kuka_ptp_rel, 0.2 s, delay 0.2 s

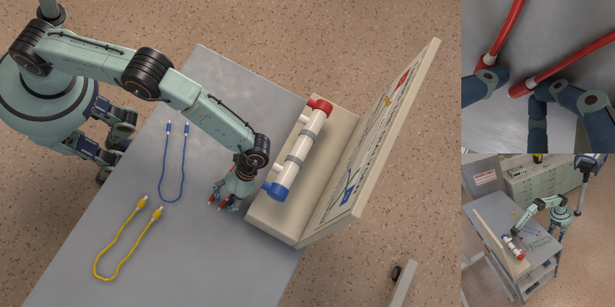R joints 16 54 60 -27 63 15, 564 -288 14, -16 -42 -89, 95 -30 -3, 19, tips 0 -38 147, 5 2 144, -9 4 147. Torso joints 257. Base. Camera 518 -580 1393, 2 31 -95, 98 16 7

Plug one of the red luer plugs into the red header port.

PTP_REL {A1 -0.04, A2 -0.23, A3 0.39, A4 -0.04, A5 -0.13, A6 0.12}
GRIP(10.9)
SET_thumb({thumb_x 0.0, thumb_y 3.0, thumb_z -0.7})
SET_index({index_x 0.3, index_y -0.3, index_z 2.7})
SET_middle({middle_x 3.2, middle_y -1.8, middle_z -0.3})
